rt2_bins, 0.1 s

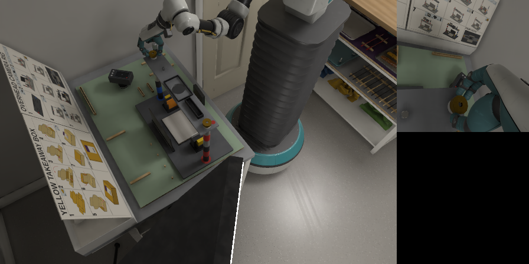R 582 -311 1109, 0 0 -100, 64 -77 -1, 30, tips 16 25 124, 24 69 125, 6 70 125, -9 41 57, -22 40 51. Base. Camera 1110 427 1948, -38 -36 -85, -68 74 -1

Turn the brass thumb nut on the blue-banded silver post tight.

0 129 128 128 128 127 170 175 128 128 128 128 128 128 128 128 128 128 128 128 128 128 128 128 128 128
